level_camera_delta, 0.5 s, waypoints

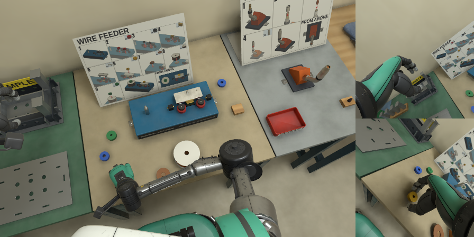R -231 960 184, 0 100 1, -56 -1 83, 40, tips 15 19 124, 23 74 126, 6 75 125, -10 40 67, -22 39 59. L -408 542 274, -7 93 37, 18 37 -91, 43, tips 15 -18 124, 24 -76 126, 6 -76 126, -10 -40 66, -22 -39 60. Camera 986, -3 91 41, 100 3 0

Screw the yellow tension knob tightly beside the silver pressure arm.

R500513500500500500501t500500500m500500500r500500500l500500499 L500500500500500500501t500500500i500499500m500500500r500500500l500500500
